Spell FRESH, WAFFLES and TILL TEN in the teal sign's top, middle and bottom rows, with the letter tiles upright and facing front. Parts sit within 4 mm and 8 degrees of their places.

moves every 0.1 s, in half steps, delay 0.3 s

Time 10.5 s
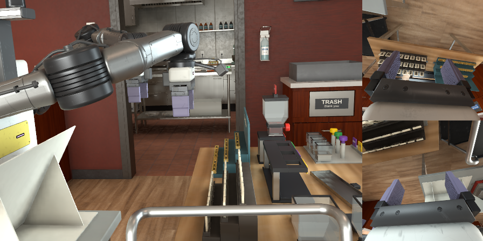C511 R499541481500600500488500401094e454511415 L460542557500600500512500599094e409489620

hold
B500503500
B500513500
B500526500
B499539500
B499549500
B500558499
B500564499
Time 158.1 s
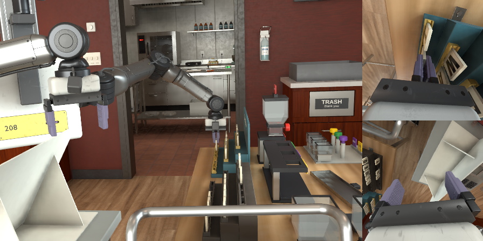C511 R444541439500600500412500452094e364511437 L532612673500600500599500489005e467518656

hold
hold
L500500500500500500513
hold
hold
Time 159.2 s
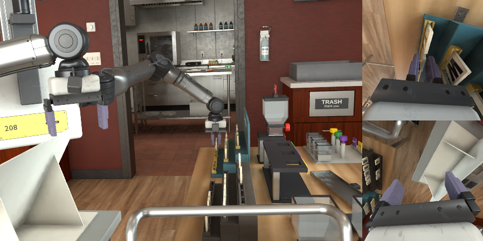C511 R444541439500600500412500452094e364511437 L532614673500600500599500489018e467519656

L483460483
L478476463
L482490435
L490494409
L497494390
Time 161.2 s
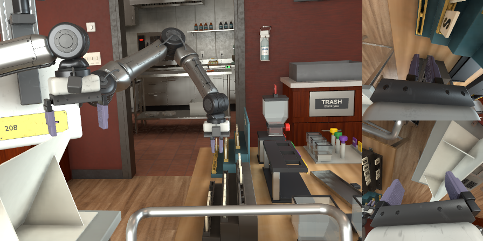C511 R444541439500600500412500452094e364511437 L527599584500600500599500489018e490499631

L499494380
L499494380
L501496384
L501498388
L502502402
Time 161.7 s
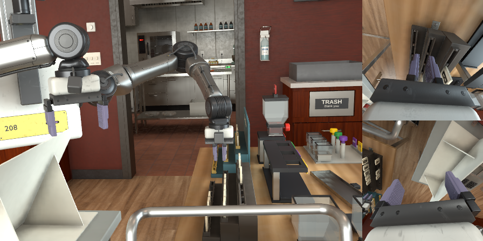C511 R444541439500600500412500452094e364511437 L527597556500600500599500489018e501512623

L503506422
L505508450
L505506478
L504504494
L504502498
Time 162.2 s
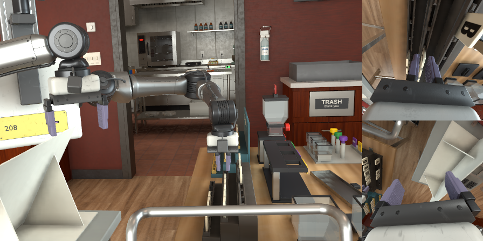C511 R444541439500600500412500452094e364511437 L527597529500600500599500490018e511539609

L502502498
hold
hold
hold
hold
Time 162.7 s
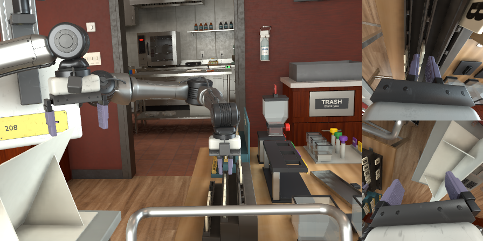C511 R444541439500600500412500452094e364511437 L528598526500600500599500489018e512543606

L498516502
L498528502
L498530502
L498520500
L500510500
hold
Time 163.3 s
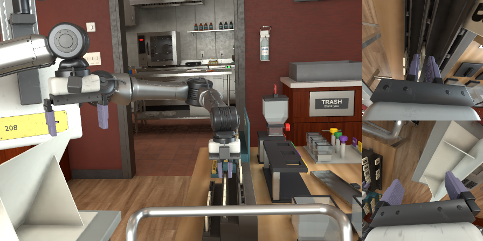C511 R444541439500600500412500452094e364511437 L528602527500600500599500489018e512544606

hold
L500500500500500500482
hold
hold
hold
hold
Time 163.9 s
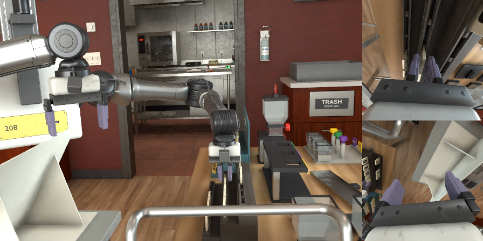C511 R444541439500600500412500452094e364511437 L528604527500600500599500489018e511544606

hold
L500498500
L500490500
L500478500
L496462500
L490454503
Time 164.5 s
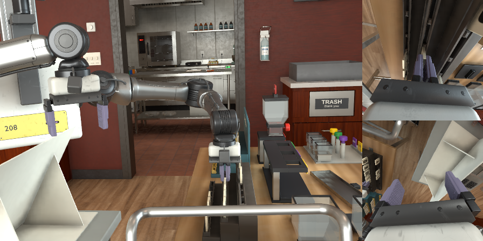C511 R444541439500600500412500452094e364511437 L528604527500600500599500489005e512544606

L479458513
L472472526
L477488549
L488500569
L498506592e466400556
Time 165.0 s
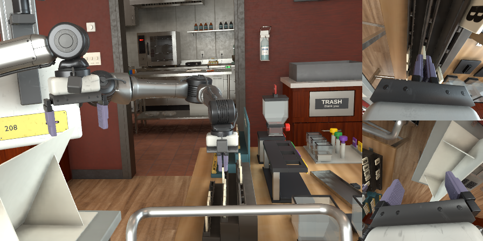C511 R444541439500600500412500452094e364511437 L525594528501600500599499489005e511538609

L503508608
L505508617
L505510619
L507508619
L507508619
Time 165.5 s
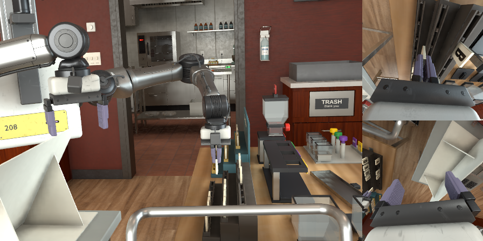C511 R444541439500600500412500452094e364511436 L523594550501600500599499489005e501513623

L507508619
L507508619
L507508619
L507510619
L507510619e456492535
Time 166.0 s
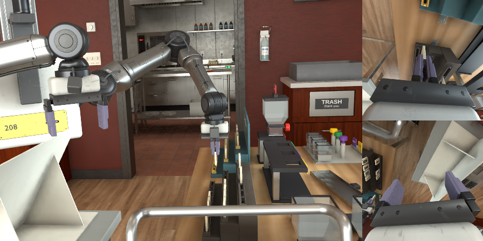C511 R444541439500600500412500452094e364511436 L524597577500600500599500489005e490498630

L507508619
L505508619
L505508617
L507510617
L507508619
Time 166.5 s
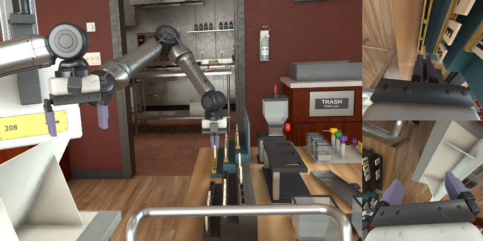C511 R444541439500600500412500452094e364511436 L526599608500600500599500489005e479493639

L507508619
L505510617
L505514607
L506518593
L510524569
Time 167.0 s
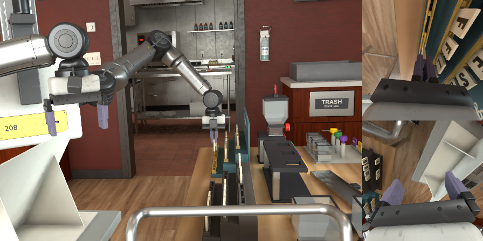C511 R444541439500600500412500452094e364511437 L527601639500600500599500489005e469498648

L511526545
L509520523
L505512508
L502508502
L502506500
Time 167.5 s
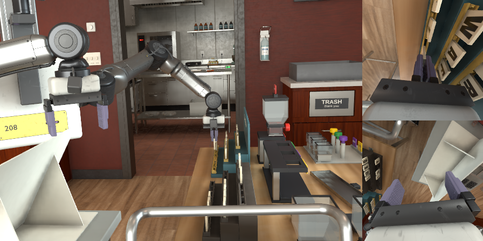C511 R444541439500600500412500452094e364511437 L529607661500600500599500489005e466509654

L502502500
hold
hold
L502502500
L504506500
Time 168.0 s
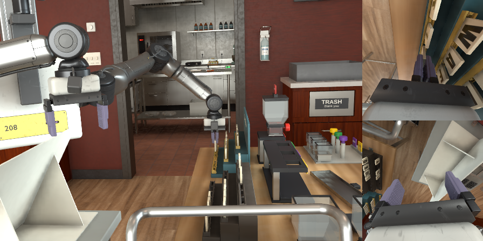C511 R444541439500600500412500452094e364511437 L530609661500600500599500489005e467510654

L504510498
L502512498
L500512500
L498512500
L500512500
L500512500
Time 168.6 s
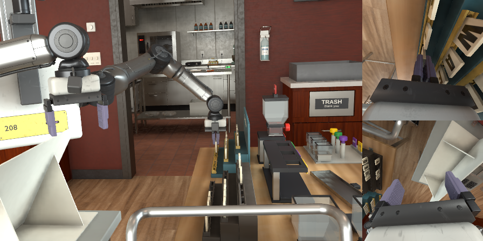C511 R444541439500600500412500452094e364511437 L530610661500600500599500489005e468512654

L500510500
hold
hold
L500500500500500500513
hold
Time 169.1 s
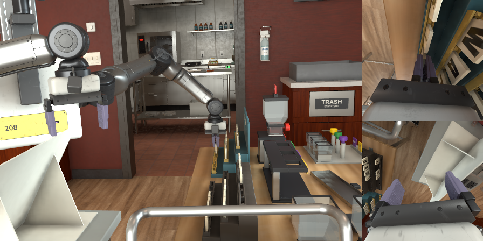C511 R444541439500600500412500452094e364511437 L530613661500600500599500489005e469514654

hold
hold
hold
hold
hold
L500490500
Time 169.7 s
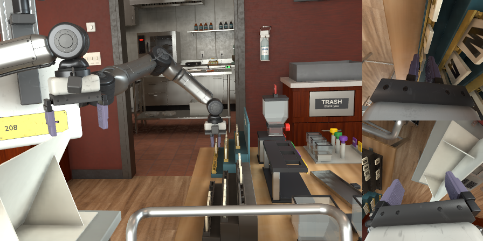C511 R444541439500600500412500452094e364511437 L530613661500600500599500489018e469514654

L500476500
L496462500
L490452499e482462499
L481460485
L476476464
L482490433
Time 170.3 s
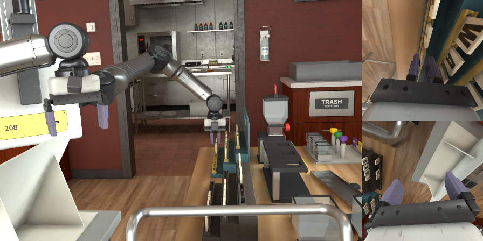C511 R444541439500600500412500452094e364511437 L529606661500600500599500489018e466509654

L490494407
L497494390
L499494384
L499494382
L499494382
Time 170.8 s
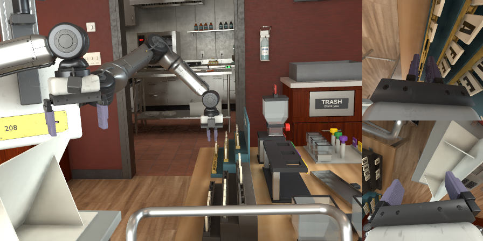C511 R444541439500600500412500452094e364511437 L526602643500600500599500489018e468499649

L499494380
L499494380
L499494382
L497494384
L497494382
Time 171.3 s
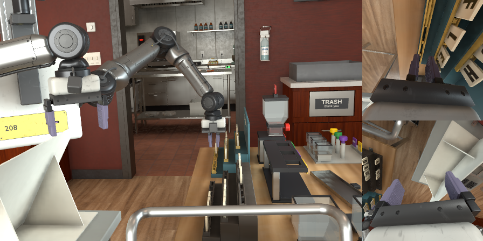C511 R444541439500600500412500452094e364511437 L526601615500600500599500489018e476494642

L499492382
L499494382
L499494382
L499494382
L499494380
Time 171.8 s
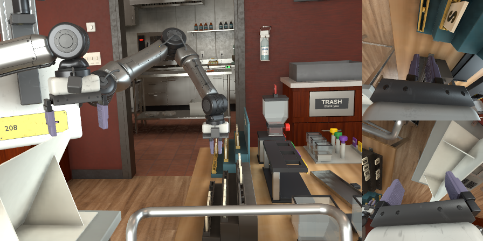C511 R444541439500600500412500452094e364511437 L526599581500600500599500489018e490498631

L499494380
L499494382
L499494382
L499494382
L499494382
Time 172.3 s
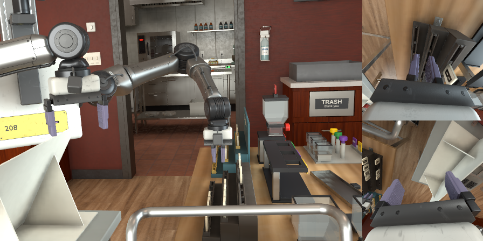C511 R444541439500600500412500452094e364511437 L526598554500600500599500489018e501511623

L499498386
L502502402
L505506422
L507508452
L505506476
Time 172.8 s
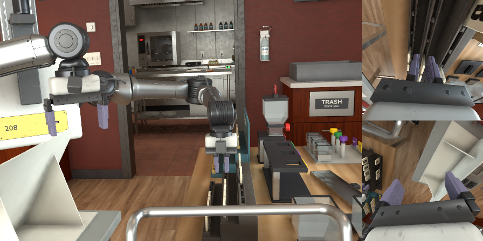C511 R444541439500600500412500452094e364511437 L525596524500600500599500490018e511542607

L504504494
L502502498
hold
hold
hold
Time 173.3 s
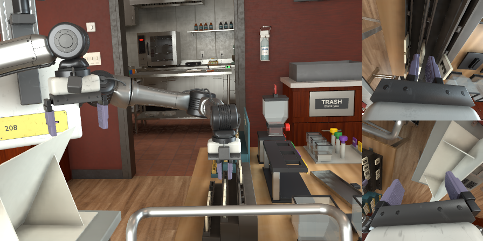C511 R444541439500600500412500452094e364511437 L527598515500600500599500490018e513554595

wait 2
L500516500
L498530500
L498532502
L500522502
hold
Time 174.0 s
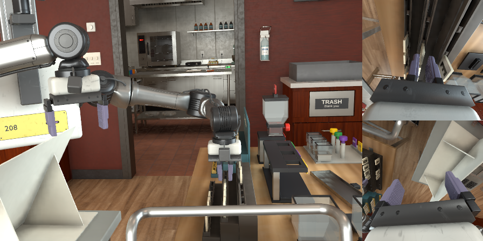C511 R444541439500600500412500452094e364511437 L527600515500600500599500489018e513554595

hold
L500500500
L500500500500500500482
hold
L500500500
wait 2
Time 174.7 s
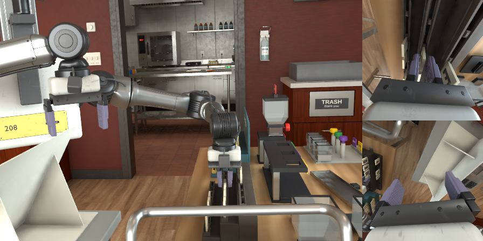C511 R444541439500600500412500452094e364511437 L527604515500600500599500489018e513555595

hold
hold
hold
L500494500
L500484500
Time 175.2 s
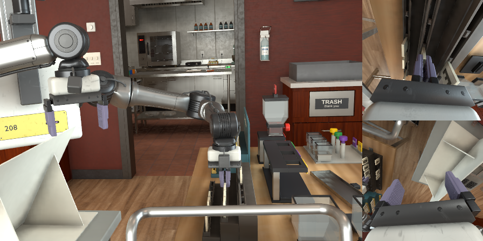C511 R444541439500600500412500452094e364511437 L527604515500600500599500489005e513555595

L498470500
L494458502
L486456507
L475464516
L474478536
L480494559
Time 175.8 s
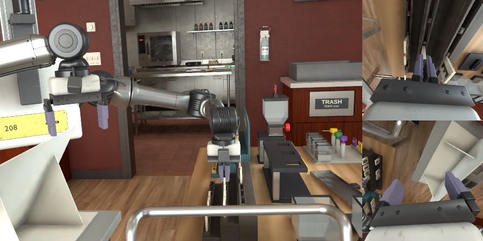C511 R444541439500600500412500452094e364511437 L526598515501600500599499489005e513553596

L493504584
L502508602
L505508615
L507508619e456370563
L507508619
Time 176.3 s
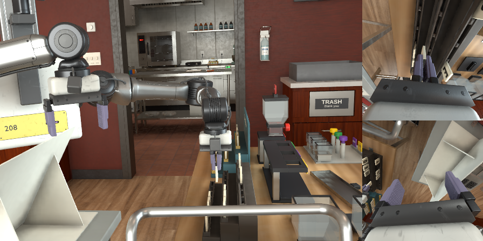C511 R444541439500600500412500452094e364511437 L521594526501600500599499489005e511541607

L507508617
L505510619
L507510619
L507508619
L507508619
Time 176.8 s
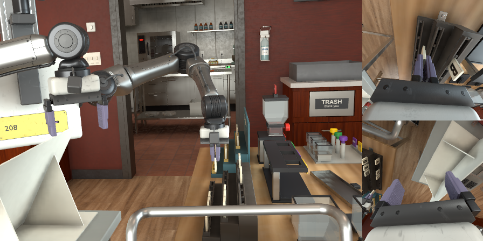C511 R444541439500600500412500452094e364511437 L523596559500600500599499489005e497505625

L507508619
L507508617
L507508617
L507510619
L505510619
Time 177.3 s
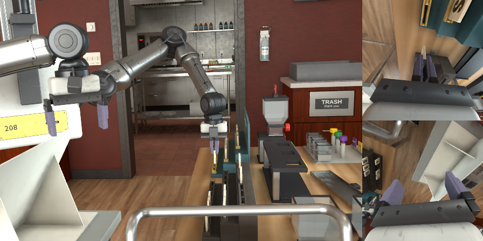C511 R444541439500600500412500452094e364511437 L524598587500600500599500489005e487494632

L505510619
L507508619
L507508617
L507510613
L506516603
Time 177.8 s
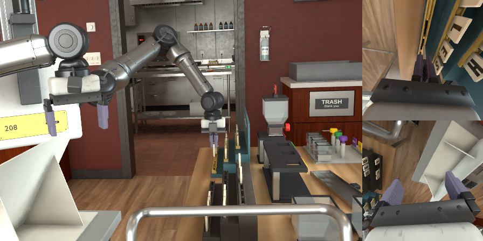C511 R444541439500600500412500452094e364511437 L526601618500600500599500489005e477493640

L507522583
L508526559
L508524535
L507516514
L506510502
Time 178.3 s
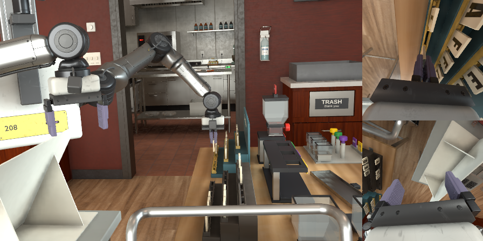C511 R444541439500600500412500452094e364511437 L527605647500600500599500489005e469502650

L504506500
hold
hold
L500500500
hold
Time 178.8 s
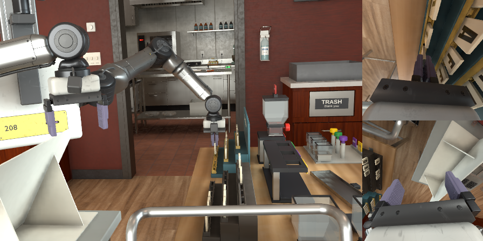C511 R444541439500600500412500452094e364511437 L529609650500600500599500489005e470505650

hold
L500502500
L502506498
L502510498
L502512498
L500512500
L500512500
L500512500
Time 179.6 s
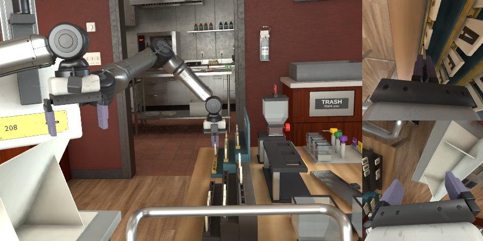C511 R444541439500600500412500452094e364511437 L529610650500600500599500489005e471506650

L500512500
L500510500
hold
hold
L500500500500500500513
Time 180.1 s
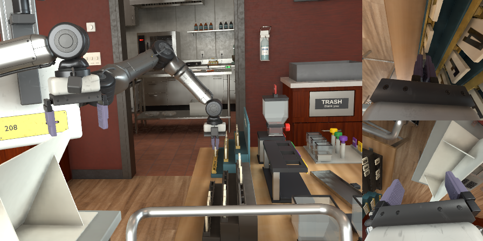C511 R444541439500600500412500452094e364511437 L529613650500600500599500489005e473508650

hold
hold
hold
hold
hold
hold
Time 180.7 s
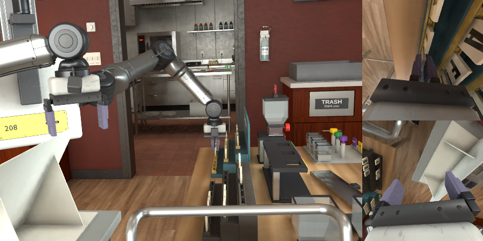C511 R444541439500600500412500452094e364511437 L529614650500600500599500489014e473508650

L500490500
L500476500
L496460502
L490452499
L481462483
L474480464
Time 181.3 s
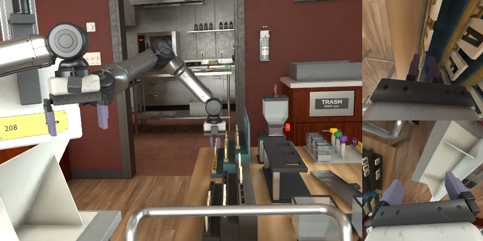C511 R444541439500600500412500452094e364511437 L529609650500600500599500489018e471505650

L476494434
L482500409
L487502391e539470460
L489502383e545474455
L491502383e547482455
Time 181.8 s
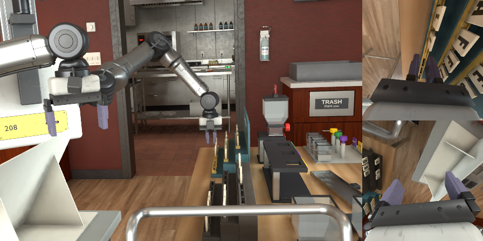C511 R444541439500600500412500452094e364511437 L524604640500600500599500489018e468498649

L489502381
L489502381
L489502381
L489502383
L489502381
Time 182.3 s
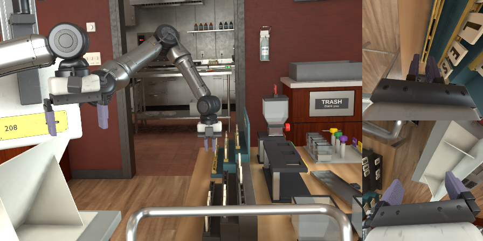C511 R444541439500600500412500452094e364511437 L521604607500600500599500489018e482492636

L489502381
L489502381
L491502383
L491502381
L489502381
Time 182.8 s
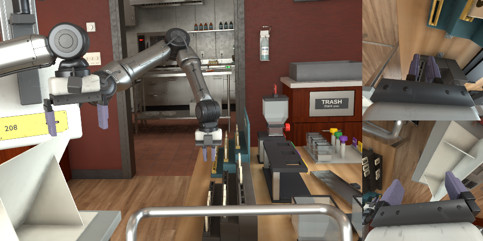C511 R444541439500600500412500452094e364511437 L519605579501600500599500489018e491497629

L489502381
L489502383
L489502381
L491504383
L491506385
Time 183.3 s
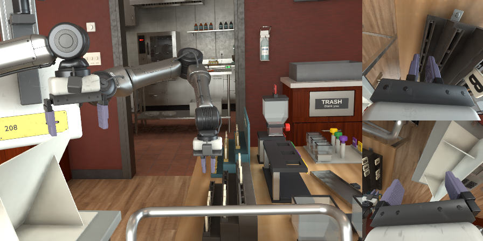C511 R444541439500600500412500452094e364511437 L516605549500600500599500489018e504517620

L494508401
L499512422e510574432
L503510454
L503508478
hold
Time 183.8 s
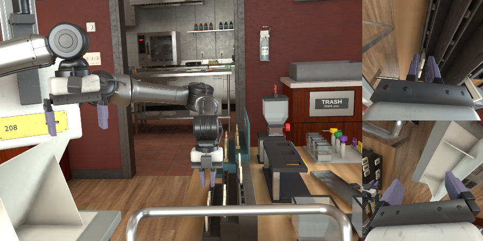C511 R444541438500600500412500452094e364511437 L514606521500600500599500489018e512548603

L502504498
hold
hold
hold
hold
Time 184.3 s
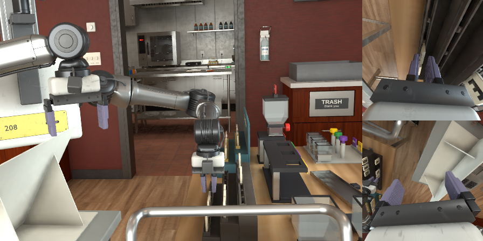C511 R444541439500600500412500452094e364511437 L515608516500600500599500489018e512554597

hold
L500514502
L500528502
L498530502
L498520500
L500510500
hold
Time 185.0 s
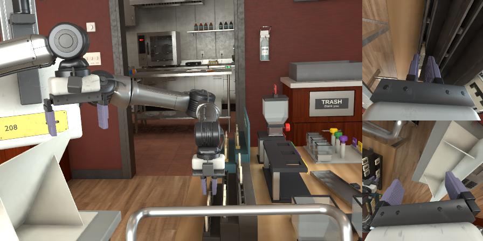C511 R444541439500600500412500452094e364511437 L515611516501600500599499489018e512555597

hold
L500500500500500500482
hold
hold
hold
hold
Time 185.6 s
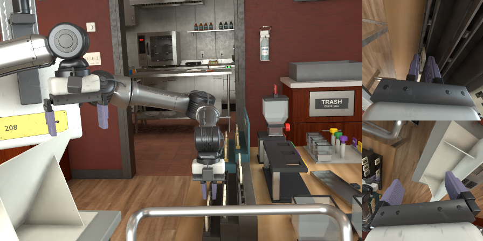C511 R444541439500600500412500452094e364511437 L515614516500600500599500489018e512556597

hold
L500498500
L500488500
L500476500
L496462500
L490456503
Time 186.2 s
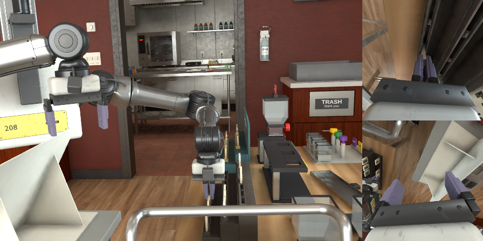C511 R444541439500600500412500452094e364511437 L515614516500600500599500489005e512556597

L481458513
L476470527
L481484549
L494494572
L506500595
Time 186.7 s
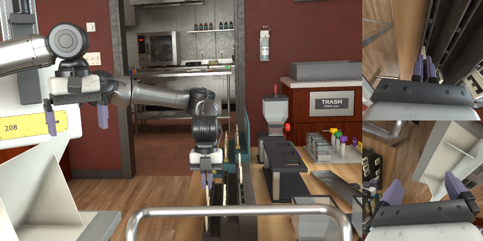C511 R444541439500600500412500452094e364511437 L513605517501600500599499489005e512552599

L513502607
L517500615
L519500617e454378559
L519500619e451390545
L517500619e450406537
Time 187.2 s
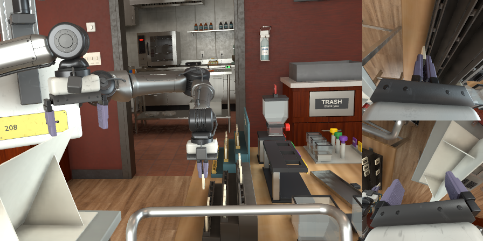C511 R444541439500600500412500452094e364511436 L512603536501600500599499489005e509531614

L517500617
L519500617
L519500617
L517500617
L517502617
